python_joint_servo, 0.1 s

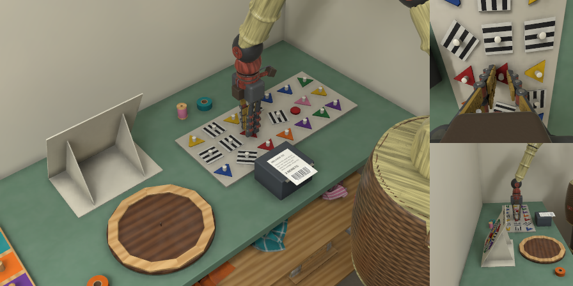R joints 13 40 33 82 0 25 -83, 602 -127 38, -1 0 -100, 94 -33 -1, 23. Torso joints 369. Camera -24 866 1066, 44 -58 -68, -82 -57 -5
arm.servo_j([0.221, 0.700, 0.575, 1.433, 0.004, 0.436, -1.456])
arm.gripper.move(0.023)
torso.move(0.369)

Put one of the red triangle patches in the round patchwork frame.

arm.servo_j([0.222, 0.700, 0.576, 1.434, 0.004, 0.432, -1.456])
arm.gripper.move(0.007)
